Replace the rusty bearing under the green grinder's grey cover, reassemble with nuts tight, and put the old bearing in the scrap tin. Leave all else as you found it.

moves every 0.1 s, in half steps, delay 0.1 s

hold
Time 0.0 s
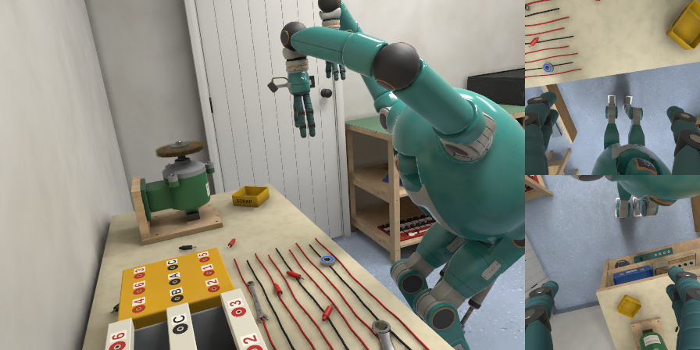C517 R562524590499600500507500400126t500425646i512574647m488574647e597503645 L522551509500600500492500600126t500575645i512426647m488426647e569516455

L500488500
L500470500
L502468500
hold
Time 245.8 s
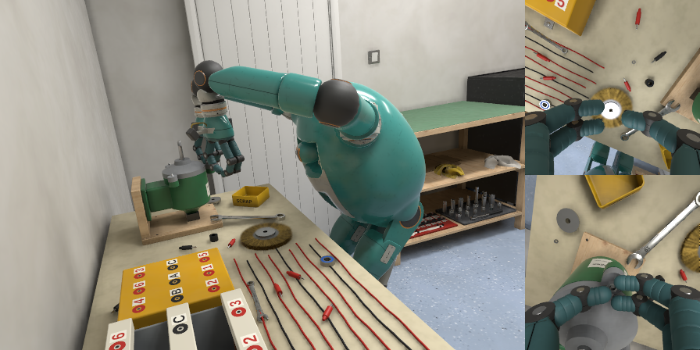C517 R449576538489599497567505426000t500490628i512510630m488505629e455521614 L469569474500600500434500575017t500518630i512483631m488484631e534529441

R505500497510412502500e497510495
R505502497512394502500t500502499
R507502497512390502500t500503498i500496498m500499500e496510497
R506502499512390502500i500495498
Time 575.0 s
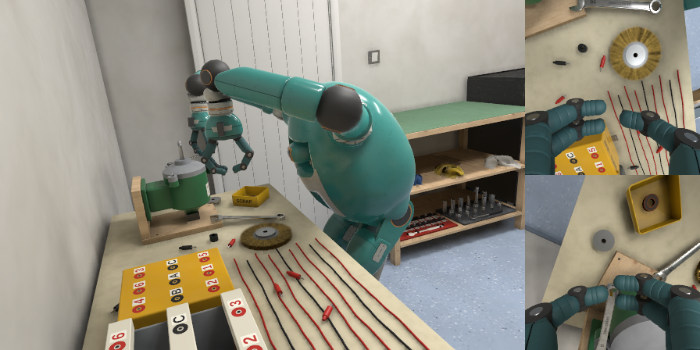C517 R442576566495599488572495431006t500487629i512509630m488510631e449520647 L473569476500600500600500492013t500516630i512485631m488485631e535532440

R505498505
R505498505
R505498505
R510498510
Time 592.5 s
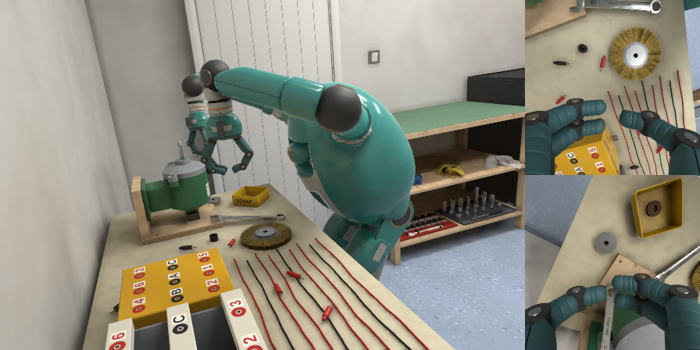C517 R440576570499599485576491435006t500485630i512507630m488509631e450522652 L473569476500600500600500492013t500516630i512485631m488485631e535532440

R511498486500508500500
R509498486500506500500
hold
hold
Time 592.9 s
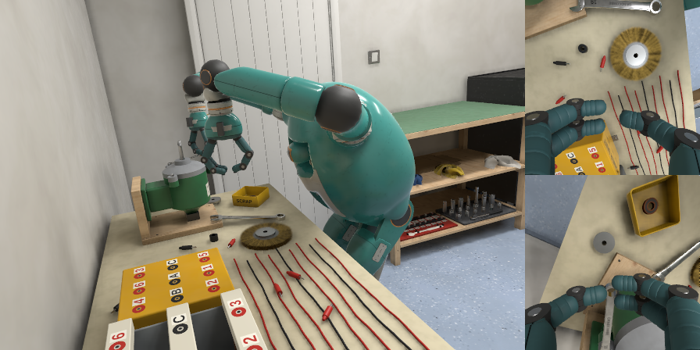C517 R441576568499599485573490432006t500485630i512507630m488509631e450521651 L473569476500600500600500492013t500516630i512485631m488485631e535532440

hold
R507500487500504500500
R510500484500508500500
R509498486498506500500
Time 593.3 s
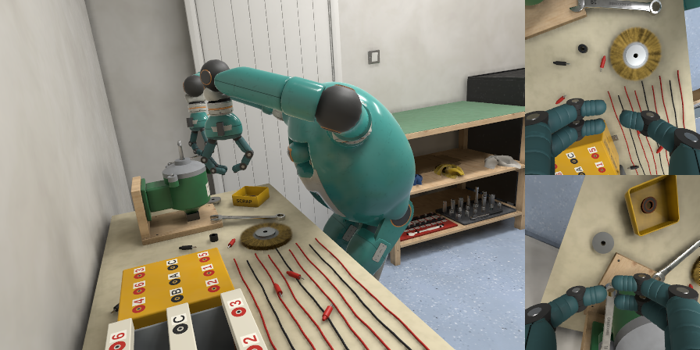C517 R442576568498599485571491430006t500485630i512507630m488509631e450521651 L473569476500600500600500492013t500516630i512485631m488485631e535532440

R506498489
hold
R504500491500500500500i500498499
hold
hold
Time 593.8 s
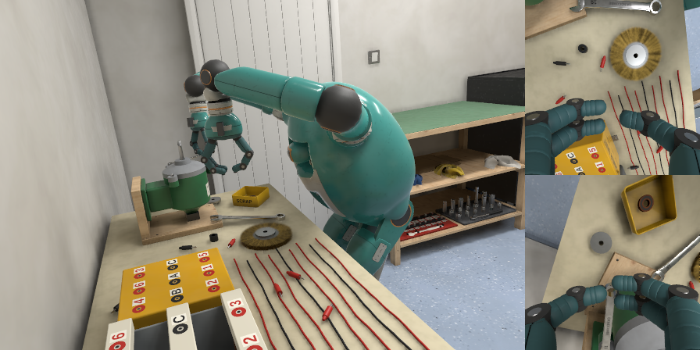C517 R442576567498599485569490429006t500485630i512507630m488509631e450521650 L473569476500600500600500492013t500516630i512485631m488485631e535532440

R507498487500504500500
R510498484500508500500e501488486
R510498484
hold
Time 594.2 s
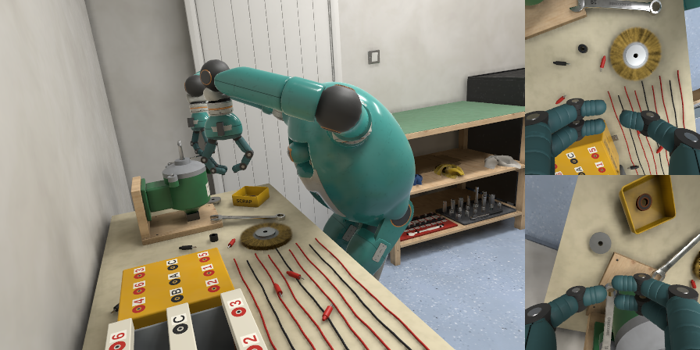C517 R443576566498599485566491426006t500485630i512507630m488509631e450520649 L473569476500600500600500492013t500516630i512485631m488485631e535532440

R504500491498500500500
hold
hold
R504498489500502500500
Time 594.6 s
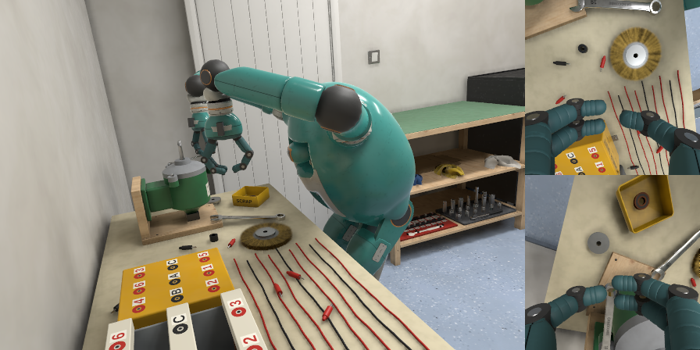C517 R443576566498599485566490425006t500485630i512507630m488509631e450520649 L473569476500600500600500492013t500516630i512485631m488485631e535532440

R507498487500504500500
R507498487
hold
hold
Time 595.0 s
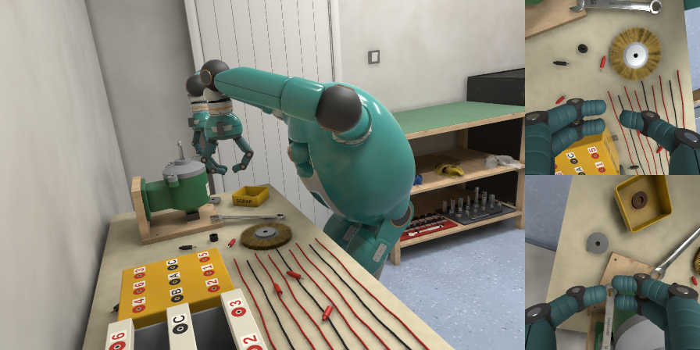C517 R444576566497599485564490424006t500485630i512507630m488509631e450519648 L473569476500600500600500492013t500516630i512485631m488485631e535532440

R500498498498492502500
R495498505498484502500
R491498512500480500500
R489498514500480500500t500512493i500498500
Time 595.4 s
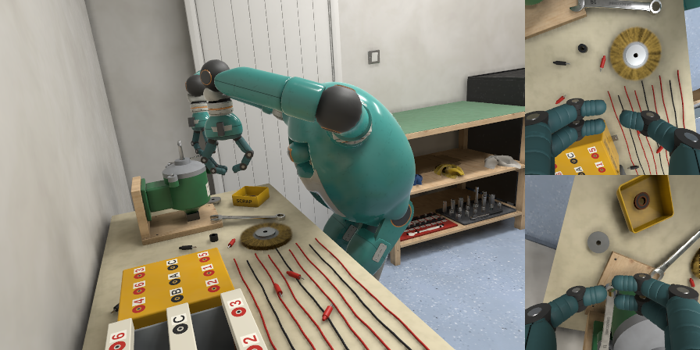C517 R443576567498599484570490429006t500486630i512508630m488509631e450520650 L473569476500600500600500492013t500516630i512485631m488485631e535532440

R492500511500486500500
hold
Rt500510493i500496498
hold
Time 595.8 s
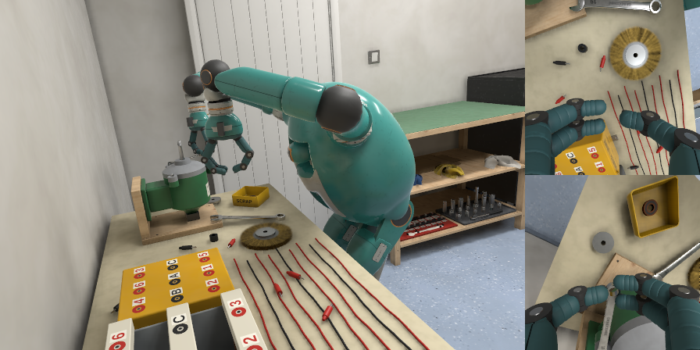C517 R442576568499599484575490435006t500487630i512509631m488510631e450521651 L473569476500600500600500492013t500516630i512485631m488485631e535532440

hold
R502498502
R503498505
R505498505
R505498505
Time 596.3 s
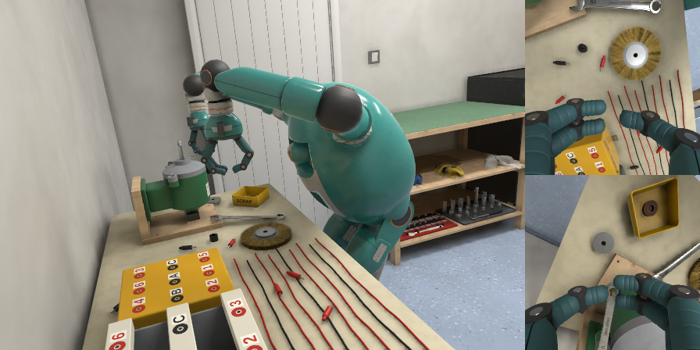C517 R442576569499599484575490435006t500487630i512509631m488510631e450521652 L473569476500600500600500492013t500516630i512485631m488485631e535532440

R503498505
R505500507
R510500512
R513498517
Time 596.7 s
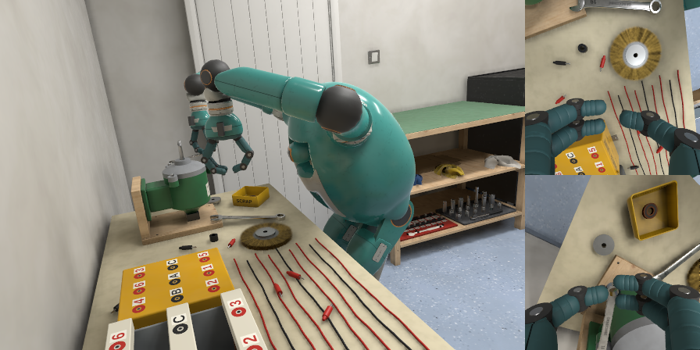C517 R443576570499599484575490435006t500487629i512509631m488510631e451521654 L473569476500600500600500492013t500516630i512485631m488485631e535532440

R514498519
R512498521500498500500
R491498523501486496500
R468498524499472494500
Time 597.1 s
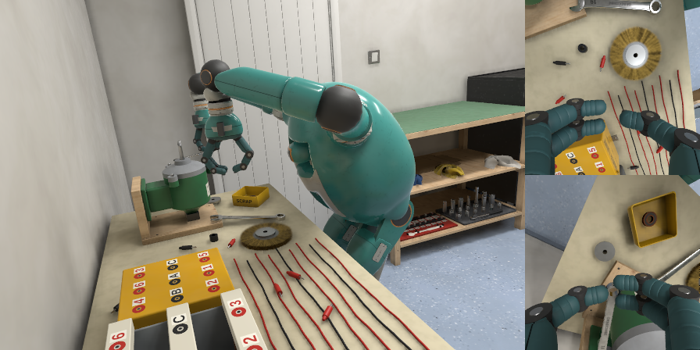C517 R446575574499599484575490435006t500487629i512509631m488510631e452521657 L473569476500600500600500492013t500516630i512485631m488485631e535532440

R458500524499466496500e501510513
R459500520500466498500
R461500521500466500500
R463500521500466500500
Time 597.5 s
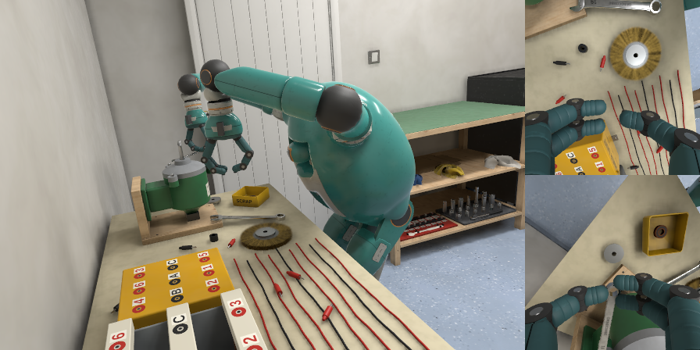C517 R438575579506599485588488454006t500487629i512509631m488510631e452524660 L473569476500600500600500492013t500516630i512485631m488485631e535532440

R461500521500466500500
R460500516500466500500
R460500514500466500500
R459500512500466502500
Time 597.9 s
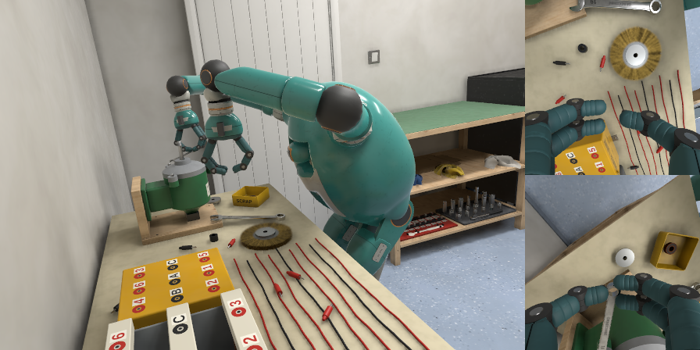C517 R429575584511599487597487481006t500487629i512509631m488510631e451527659 L473569476500600500600500492013t500516630i512485631m488485631e535532440

R457500510500466502500e491502482
R458500508500466500500
R456500505500464500500
R456500507500466500500
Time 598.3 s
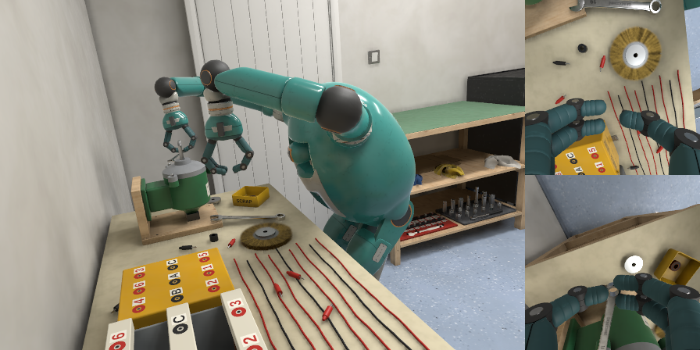C517 R419575586513599490599487507006t500487629i512509631m488510631e448528654 L473569476500600500600500492013t500516630i512485631m488485631e535532440

R454500507500466500500
R456500505500468502500
R473500503500480502500
R490500500
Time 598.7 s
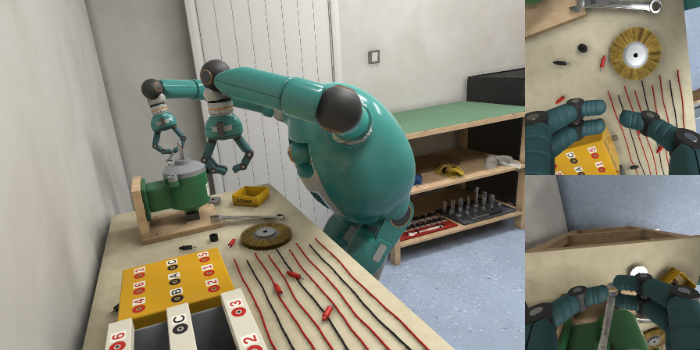C517 R411575587515599493595487528006t500487629i512509631m488510631e446530650 L473569476500600500600500492013t500516630i512485631m488485631e535532440

hold
hold
R498500489500494500500t500510494i500495497
R494502480498490500500
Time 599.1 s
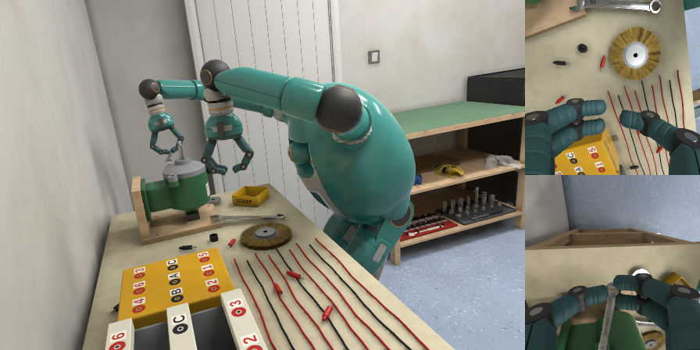C517 R410575587515599494594488531006t500487629i512509631m488510631e446530649 L473569476500600500600500492013t500516630i512485631m488485631e535532440

R491502476498490500500
R492502478498490500500
R498500481
R502502488
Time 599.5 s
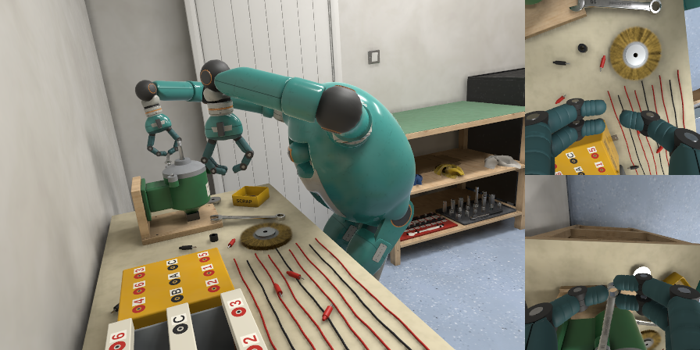C517 R408575583516599494592488538006t500487630i512509631m488510631e444531644 L473569476500600500600500492013t500516630i512485631m488485631e535532440

R504502489
R506502491
R503500495e502492498
hold
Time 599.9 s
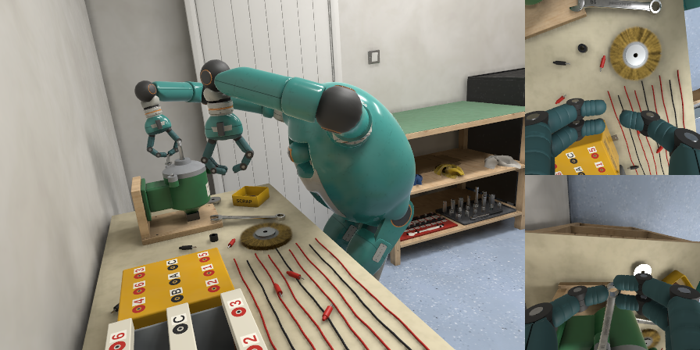C517 R409576580516599494591488539006t500487630i512509631m488510631e444531642 L473569476500600500600500492013t500516630i512485631m488485631e535532440

hold
hold
R503500496
R505500495
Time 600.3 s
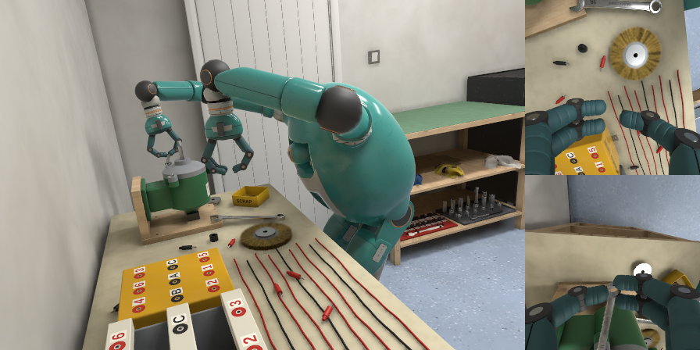C517 R409576580516599494591488539006t500487630i512509631m488510631e444530642 L473569476500600500600500492013t500516630i512485631m488485631e535532440

R511502496500508500500
R518502502500516500500
R522502504500520500500
R522500504500520500500
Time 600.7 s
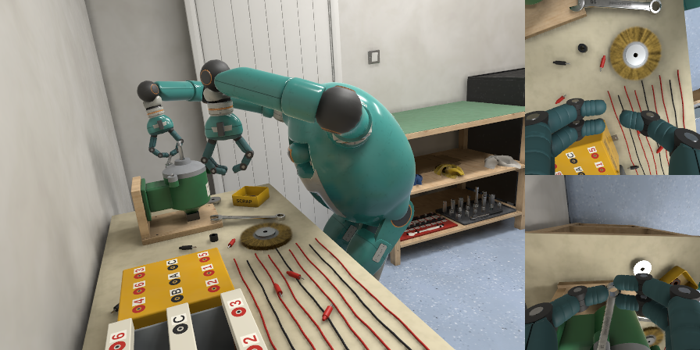C517 R411576579515599493593488533006t500487629i512509631m488510631e445530644 L473569476500600500600500492013t500516630i512485631m488485631e535532440

R514500503
hold
R506500501500500498500
hold
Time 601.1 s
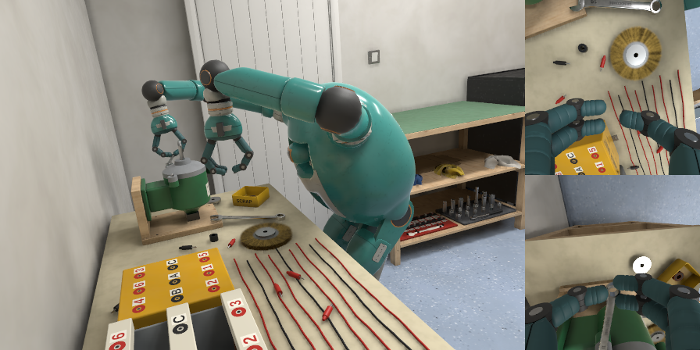C517 R413576580514599491596488525006t500487629i512509631m488510631e445530646 L472569476500600500600500492013t500516630i512485631m488485631e535532440

hold
R510500500500504500500
R514500501500508500500
hold
R510500500
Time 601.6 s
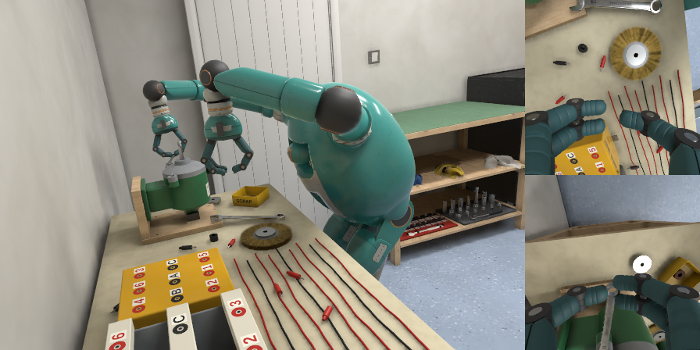C517 R414576580513599490597489521006t500486630i512508631m488509631e446530648 L472569476500600500600500492013t500516630i512485631m488485631e535532440

hold
hold
R515500499500504498500
R518500500500506498500
R516498499500504498500
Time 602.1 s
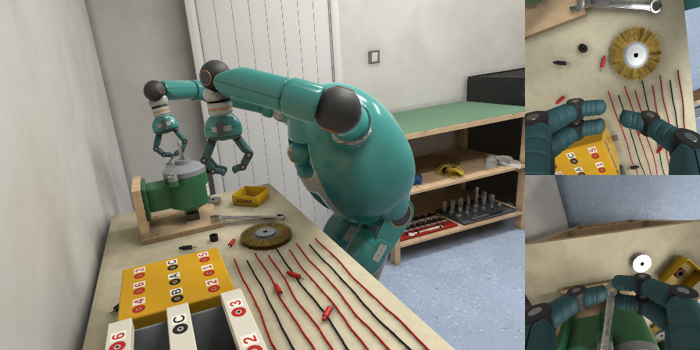C517 R414576580513599490597489519006t500486630i512508631m488509631e446530648 L472569476500600500600500492013t500516630i512485631m488485631e535532440

hold
hold
hold
R513500499500504498500
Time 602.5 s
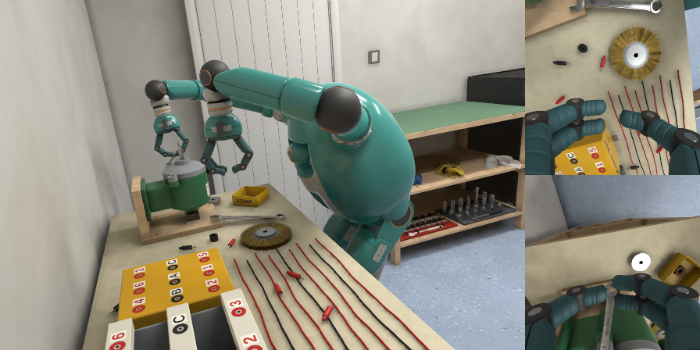C517 R415576580513599490598488517006t500486630i512508631m488509631e446529648 L472569476500600500600500492013t500516630i512485631m488485631e535532440

R516500499500506498500
R516500499500504500500
hold
hold
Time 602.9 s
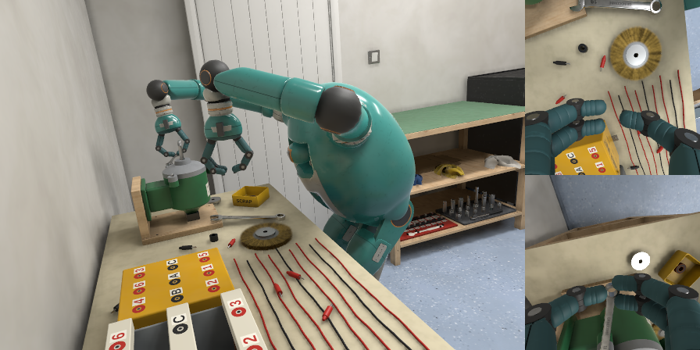C517 R416576580513599489598489513006t500486630i512508631m488509631e446529649 L472569476500600500600500492013t500516630i512485631m488485631e535532440

hold
R515500499500502498500
R519500498500506498500
hold
hold
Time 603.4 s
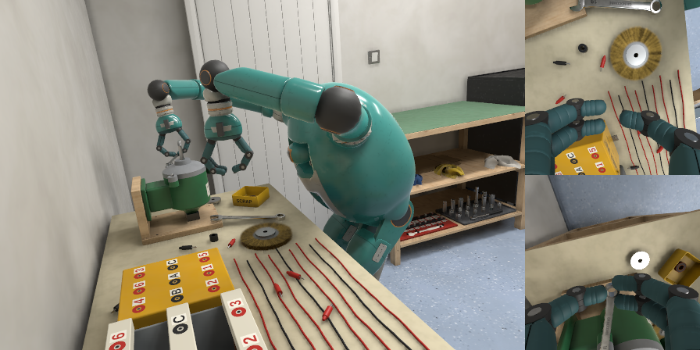C517 R417576580513599489599488510006t500486630i512508631m488509631e447529650 L472569476500600500600500492013t500516630i512485631m488485631e535532440

R511498498500500498500
hold
hold
R513500499500502500500
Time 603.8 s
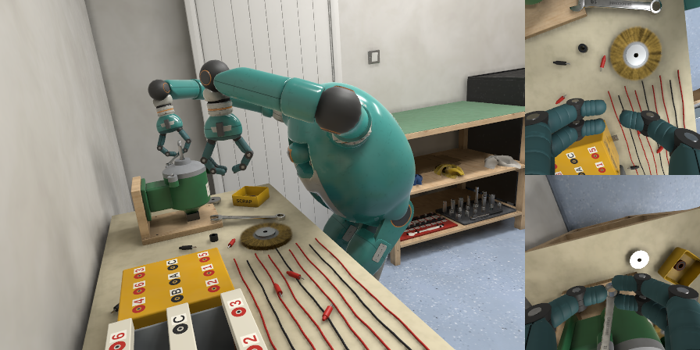C517 R418576580513599489599488509006t500486630i512508631m488509631e447529650 L472569476500600500600500492013t500516630i512485631m488485631e535532440

R517500497500506500500
R517500497
hold
R511500498500500498500
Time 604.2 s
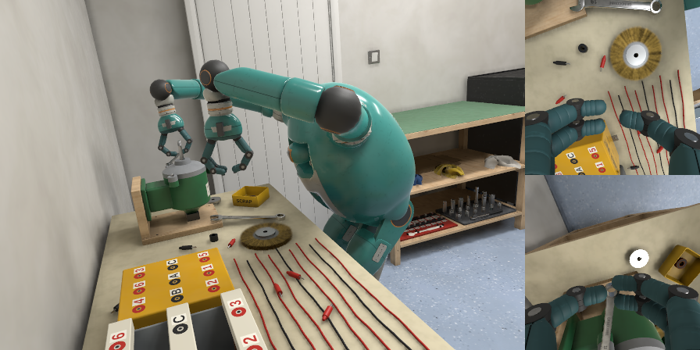C517 R419576580512599489599489506006t500485630i512508630m488509631e447529651 L472569476500600500600500492013t500516630i512485631m488485631e535532440

Ri500498499
hold
R513498497500502498500
R517498497500506500500
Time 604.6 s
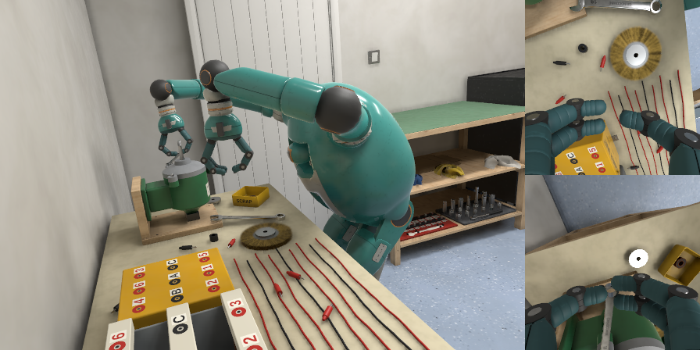C517 R419576580512599489599488506005t500486629i512507630m488508630e447529651 L472569476500600500600500492013t500516630i512485631m488485631e535532440

R517498497
hold
hold
R515500497500502498500
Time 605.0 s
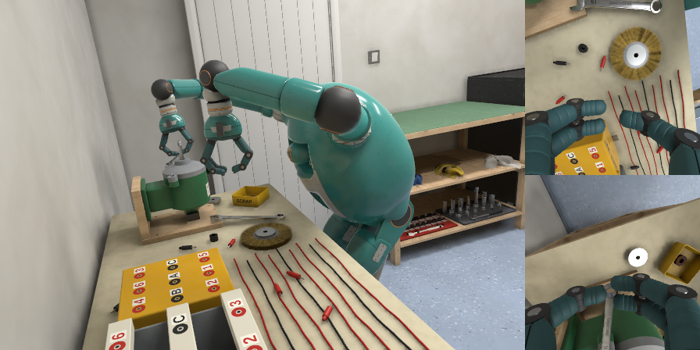C517 R420576580512599488599488502005t500485629i512506630m488508630e447529652 L472569476500600500600500492013t500516630i512485631m488485631e535532440

R519500496500506498500
hold
Rt500512494i500496497m500494496
hold
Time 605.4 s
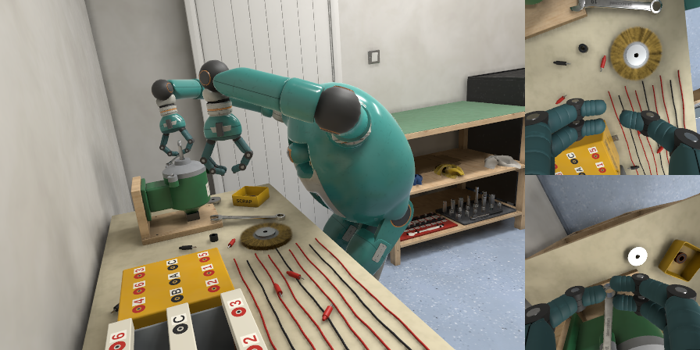C517 R420576580512599488599488499005t500484630i512505629m488507630e447529652 L472569476500600500600500492013t500516630i512485631m488485631e535532440

hold
R505498497500488500500e499494494
R494496499500478500500
R486498499500474500500
R482502500500476500500
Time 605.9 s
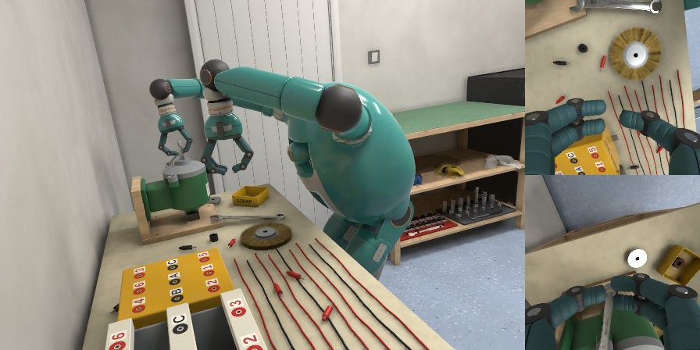C517 R419576580513598489599487509005t500485629i512507629m488508631e447528651 L473569476500600500600500492013t500516630i512485631m488485631e535532440

R486500499500484502500
Rt500508496
Rt500506497i500495497m500494496
hold
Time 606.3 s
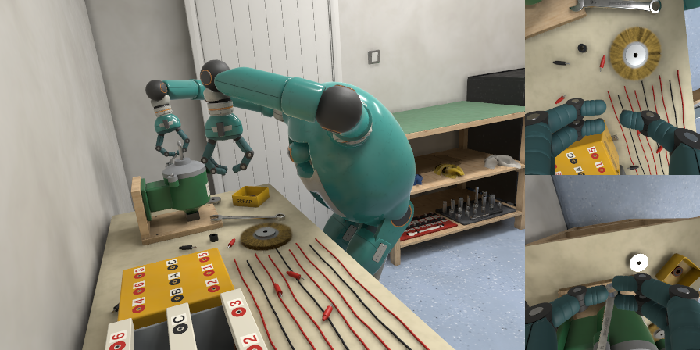C517 R416576580514599491598488518005t500487630i512508630m488509631e446529648 L473569476500600500600500492013t500516630i512485631m488485631e535532440

hold
R498498502
R497498505
R498498508
R498500510m500493496
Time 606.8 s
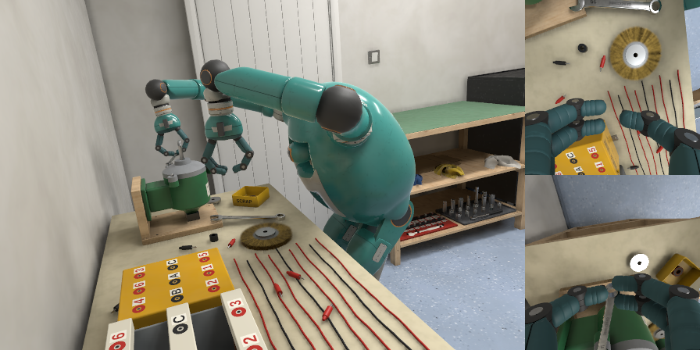C517 R416576581514599491598488518005t500487629i512508630m488509631e446529649 L473569476500600500600500492013t500516630i512485631m488485631e535532440

R498500510
R498498510
R497498514
R496498520
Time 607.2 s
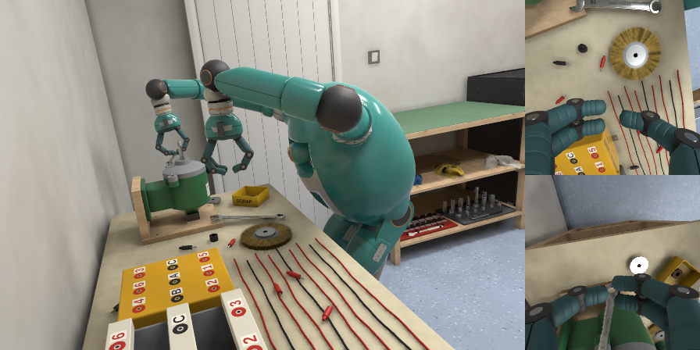C517 R416576583514599491598488518004t500487629i512508630m488509631e447529651 L473569476500600500600500492013t500516630i512485631m488485631e535532440

R495498524
R493498523
R495492515
R499486506
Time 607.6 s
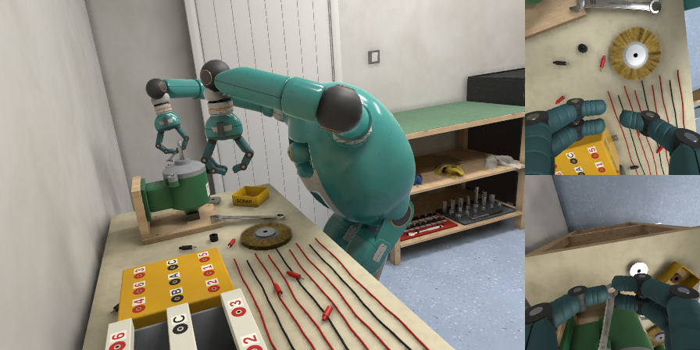C517 R414575588514599490598488518004t500487629i512508630m488509631e448530653 L473569476500600500600500492013t500516630i512485631m488485631e535532440

R500488500
hold
hold
hold
R520484492499496496500
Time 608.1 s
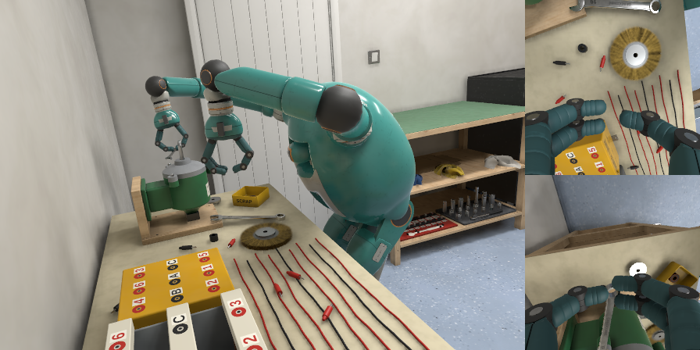C517 R414573588514599491598488518004t500487629i512508630m488509631e448529653 L473569476500600500600500492013t500516630i512485631m488485631e535532440

R540472486500492492500e505484497
R557484479500490490500e504488499
R570506476498490489500e502498502
R575516475498490489500t500505498i500495496m500492494e499506504
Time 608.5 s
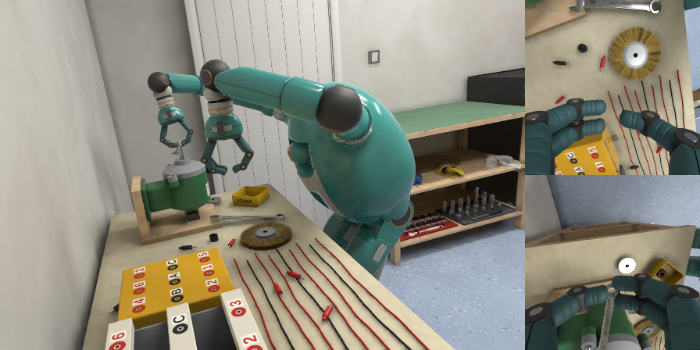C517 R424570584520598491596483524004t500487629i512508630m488509631e448527653 L473569476500600500600500492013t500516630i512485631m488485631e535532440

R574516477498490489500t500506498i500494496e498504500
R566524477500490490500m500491494e497504495
R555532481500492492500i500493496
R533522488i500494496m500492494
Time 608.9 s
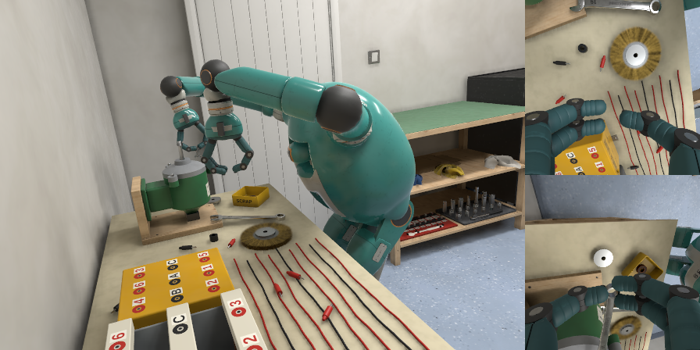C517 R439575579527596493592476531004t500487629i512507629m488509631e448528653 L473569476500600500600500492013t500516630i512485631m488485631e535532440

Rt500505498
hold
hold
R504500489500502500500
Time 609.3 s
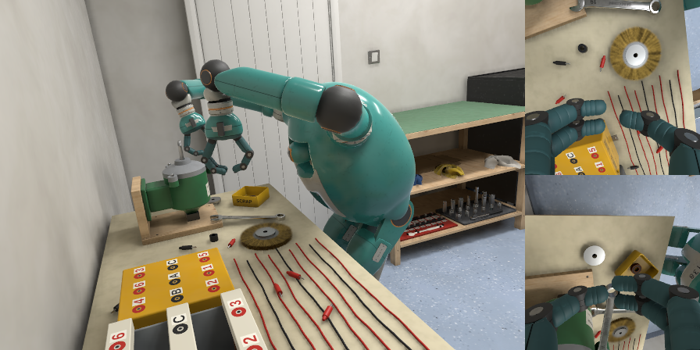C517 R442577578528596492592475531004t500487629i512507629m488509631e448529653 L473569476500600500600500492013t500516630i512485631m488485631e535532440

R511500478500502502500
R514498472499502504500
R512498474499504504500
R508500479
